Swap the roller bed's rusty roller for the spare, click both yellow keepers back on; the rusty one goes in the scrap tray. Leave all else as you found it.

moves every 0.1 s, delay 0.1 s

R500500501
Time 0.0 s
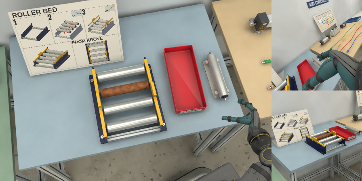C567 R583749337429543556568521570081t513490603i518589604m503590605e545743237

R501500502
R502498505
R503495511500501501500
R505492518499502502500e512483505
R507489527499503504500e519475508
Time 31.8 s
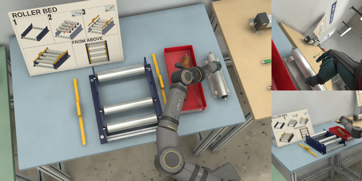C567 R584801397541590515583457536037t512505604i512573605m505536562e532773301

R507504501502518500500
R505502501501512500500
hold
R502500500
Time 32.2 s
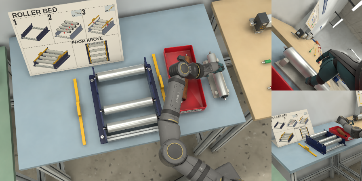C567 R586802397543590509588456519037t512505604i512573605m505536562e535775307

hold
hold
R502503500t500501500i500497500
R503506501
R506511502t501506500i501493500
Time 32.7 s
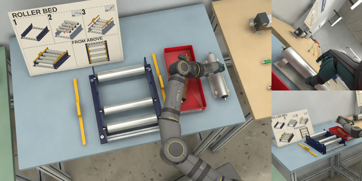C567 R586803397543590508588456517036t512505604i512571605m505536562e535775308

R508515502t500502500i500498500
R510518502t500502500i500497500
R511519502t500502500i500501500
R509517502t500502500
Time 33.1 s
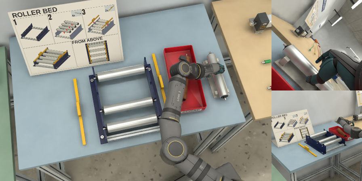C567 R589808397543590508588456517031t513508605i512568605m505536562e536777308

R507513502
R505508501
hold
hold
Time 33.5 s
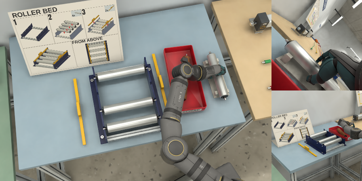C567 R591811398543590508588456517030t513510605i513568605m505536562e536779309

hold
hold
Rt500505500i500495500
hold
Ri500495500
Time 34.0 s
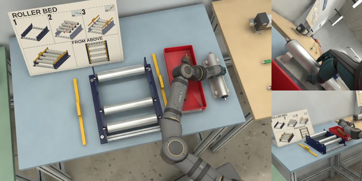C567 R591811398543590509588456517026t513512605i513565605m505536562e536779309

Rt500504500i500495500
Rt500504500
Rt500504500i500496500
hold
Rt501511498i502489498m500500498
Rt501518496i502483496m500500497
Rt501518495i502482495
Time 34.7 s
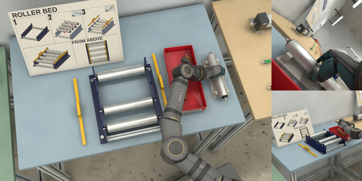C567 R591811398543590508588456517020t513516605i513561605m505536560e536779309

R500497500t501520495i502481495m500500497
R500492500m500500497
R499483500500499500500
R498473500500498500500m500500497
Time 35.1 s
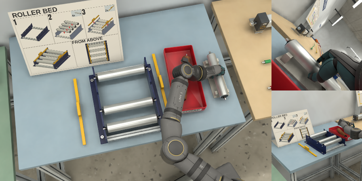C567 R591810398543590508588456518020t513516604i513561605m505536557e536778309

R492464498500494500500
R483457496499489499500e489482480
R473455493499483499500t502520495m500500498
R463456491499478499500
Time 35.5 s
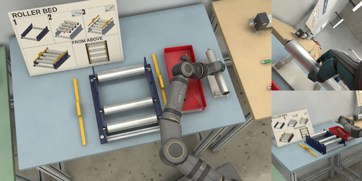C567 R586798397542590512586456526020t513516604i513561605m505536555e533772304

R456463490499475499500
R450471489499473499500
R445481488499473499500m500501499
R441489487498473499500
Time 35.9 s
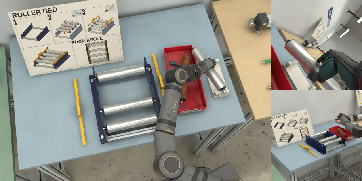C567 R570788394538589524573455552020t513516604i513561605m505537553e528765291

R438495486498473499500
R437498486498472500500
R437499486499472500500
R437499486499472500500
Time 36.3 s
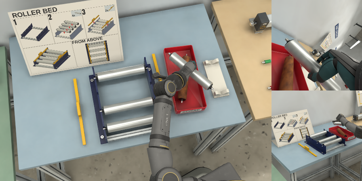C567 R552788390531590531557456569020t513516604i513560605m505537553e526761277

R436499486499473500500
R436499487498473499500e504488472
R436499487498473499500
R437499487498472499500
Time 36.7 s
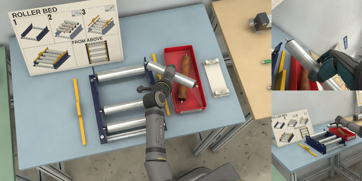C567 R532788386522590538534457583020t513516604i513560605m505537553e527757268

R437499487499472500500
R437499487499472500500
R438502487499472500500
R439506488498472500500
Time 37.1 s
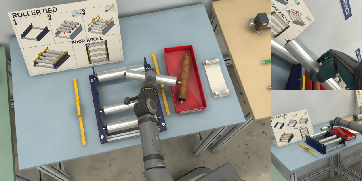C567 R510788382510590542505458591020t513516604i513560605m505537553e529752264

R442512488498473500500
R446518489499475500500
R457521491499479500500
R473520495
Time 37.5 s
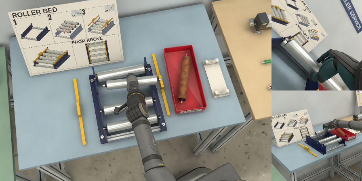C567 R493794379500591541481459589020t513516604i513560605m505537553e532747265

R487516498
hold
hold
R501500500500499501500
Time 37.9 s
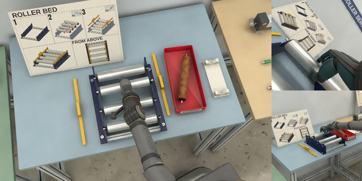C567 R491797378498591541478460589020t513516604i513560605m505537553e532747267

hold
hold
hold
hold
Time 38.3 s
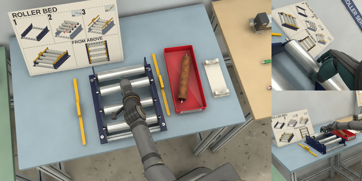C567 R491797378497591541478459589020t513516604i513560605m505537553e532747267

R502504502
R502508503500500499500
R502512503
R501513502
R501512501
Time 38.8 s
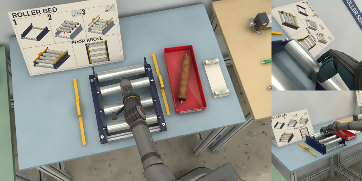C567 R491800379498591541477459589020t513516604i513560605m505537553e531748267

R500510500
R498506500
R496503499
R497503499499500502500
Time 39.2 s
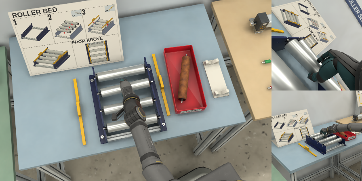C567 R491803379498591541477459589020t513516604i513560605m505537553e530750268

R499505500499500504500
R501507500499500506500
R502507501499500506500
R503505500
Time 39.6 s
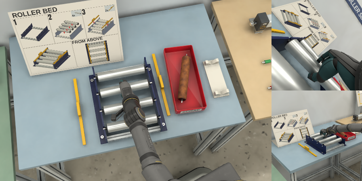C567 R490805379494591540479459589020t513516604i513560605m505537553e530750268

hold
hold
hold
R501500501
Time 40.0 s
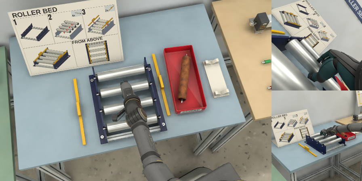C567 R491806379492591540480459589020t513517604i513561605m505537553e531749268

hold
R501501501t501515497i502485497
R501500501t500505499i500495499
Rt500499500i500501500
Ri500501500
Rt500498500i500502500
Rt500498500i500502500
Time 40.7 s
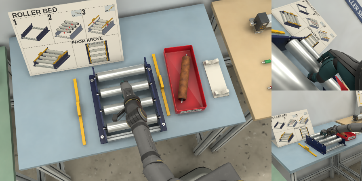C567 R491806379492591540480459589024t513514604i513564605m505537553e531749269

Rt500494500i500506500m500500501
Rt500489500i500511500m500499505
R501498500t500485500i500515500m500500505
R501495499t500487500i500513500m500500505
R502489496m500500505
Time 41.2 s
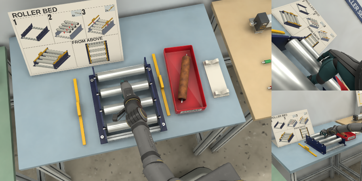C567 R491806379492591540480459589044t513501605i513578605m505537558e531749268

R502480492
R505471489499500501500m500500503
R511464492496500503500m500500502
R520462500492499506500
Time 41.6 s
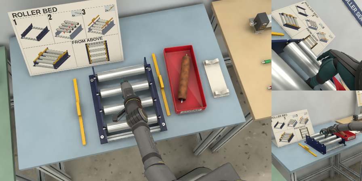C567 R492798376491592539480460589049t513497604i513581605m505537562e534744266

R538472512488499508500
R555484522484498510500
R566494528483497512500
R571496531482497513500e578458558
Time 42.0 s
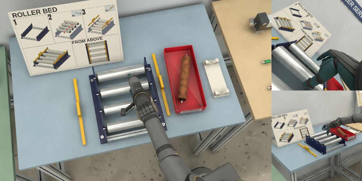C567 R502793379484595528482470594049t513497604i513581605m505537562e549728277

R570495531483497513500e572473551
R567498529484497513500e558486543
R557511525484496513500e542498539
R545525520484496513500
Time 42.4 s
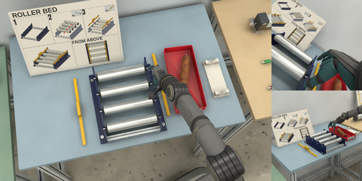C567 R523793388471595509483485597049t513497604i513581605m505537562e569721292

R529537514485497512500
R517539509488498510500
R508530504492499507500
R503518502
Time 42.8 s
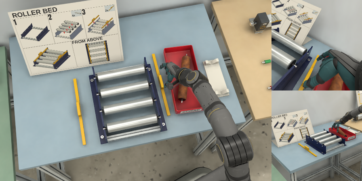C567 R532804391459591493480499598049t513497604i513581605m505537562e572725302

hold
hold
hold
hold
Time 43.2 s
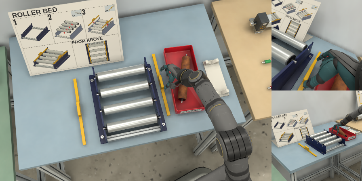C567 R532806391458590491480500598049t513497604i513581605m505537562e573726304

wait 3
R500500500
hold
hold
R500502500
R499504500
R498509499
R497513499
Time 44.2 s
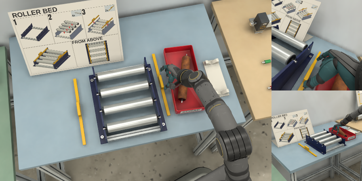C567 R532807391458590492480500598049t513497604i513581605m505537562e573726304

R497516499500499500500
R497516499
R497513499
R498510499
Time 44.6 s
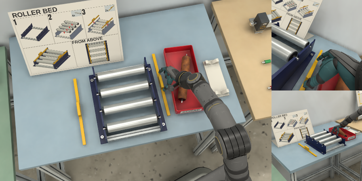C567 R531811391458590491480500598049t513497604i513581605m505537562e572728306

hold
R500503500
hold
hold
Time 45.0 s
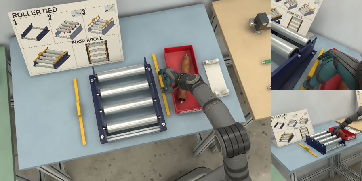C567 R530814391458590491479500598049t513497604i513581605m505537562e572728307

hold
Rt500503500i500498500
Rt500505500i500495500
hold
Rt499505500i500496500
Rt499505500i500496500
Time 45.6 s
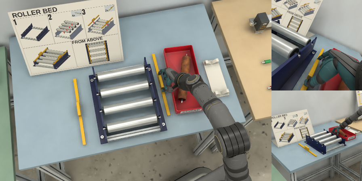C567 R530814391458590491479500598041t513503605i513576605m505537562e572728307

Ri500495500
Rt500504500
Rt500504500i500495500
Rt501515500i501485500m500500498
Rt502525497i502475497m500500497
R500498500t502528496i502473496
R500493500t502529495i502472495m500500497
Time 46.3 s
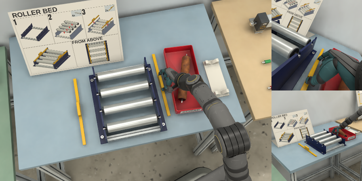C567 R530814391458590491479500598036t512506605i513572606m505537560e572728307

R500484500m500500497
R499469499500500497500
R496456495501500493500m500500497
R487451484502499489500
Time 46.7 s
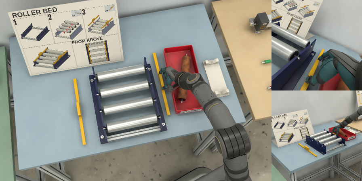C567 R530806390460591491479500598036t513506605i512572605m505537557e572726303

R478452473503500486500
R470460462503500485500m500500498
R468468458503500485500
R474483466503500489500
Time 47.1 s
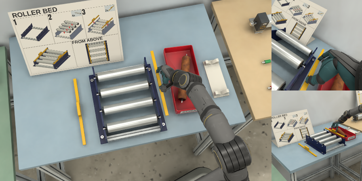C567 R524795382472596494479500598036t513506605i512572605m505537555e568721290

R484497478502500493500t501528495i504472495m500501498
R492504490
R497504496
hold
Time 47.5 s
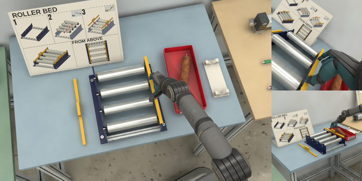C567 R519793375479598496479500598036t512506605i514573606m505538553e567720285

hold
hold
R500504500
R500507500500501500500
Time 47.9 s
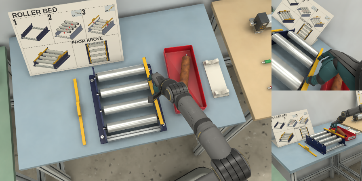C567 R519793375480598496479500598036t512506605i514572606m505538553e567720285

R501509500500502499500
R501509501
R504507501499501501500
R506505502498500503500
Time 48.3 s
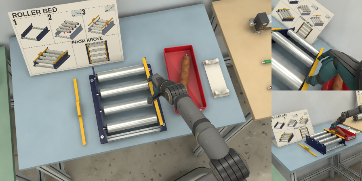C567 R519796375480598496481500598036t511506604i514572605m505538553e566720286

R508504502497500508500
R508505502496500514500t504529495
R507506502495500517500
R506507501495500518500
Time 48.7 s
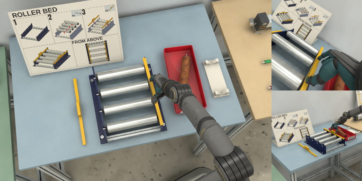C567 R520796375469595494481500598036t512506605i515572605m505538553e570719288

R504509501496500513500
R502508501
R501511500
R500513500
